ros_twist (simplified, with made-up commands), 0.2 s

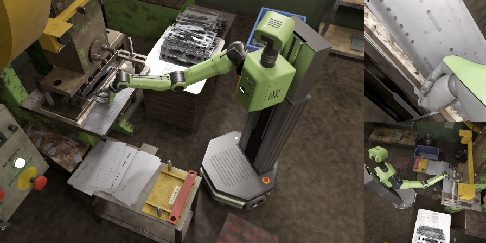R 749 -451 815, 84 -50 -21, -18 11 -98, 0, tips 15 38 125, 21 52 126, 4 53 126, -13 50 122. Base. Camera 795 702 1978, -27 -54 -79, -90 43 1

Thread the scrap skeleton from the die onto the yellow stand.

twist: {linear: {x: -0.001, y: 0.001, z: 0.015}, angular: {x: -0.06, y: 0.04, z: 0.06}}
gripper: {position: 0.000}
thumb: {thumb_x: 0.014, thumb_y: 0.102, thumb_z: -0.050}
index: {index_x: -0.003, index_y: -0.058, index_z: -0.028}
middle: {middle_x: 0.003, middle_y: -0.032, middle_z: -0.019}
ring: {ring_x: 0.002, ring_y: -0.009, ring_z: -0.004}
cmd_vel: {linear: {x: 0.000, y: 0.000}, angular: {z: 0.00}}
